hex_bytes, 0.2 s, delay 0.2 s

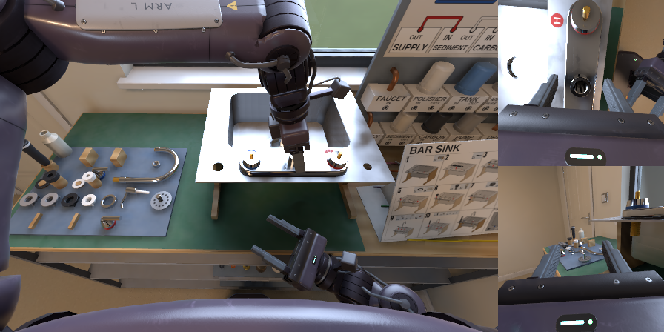R 34 458 159, -86 -19 47, 48 0 88, 65. L 110 373 315, 27 96 0, -1 0 -100, 70. Base. Head 0 53. Camera 644, 0 80 60, 100 0 0

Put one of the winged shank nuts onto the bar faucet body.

80080080080080080068E8027FA7EE8008008005DC800800800800800
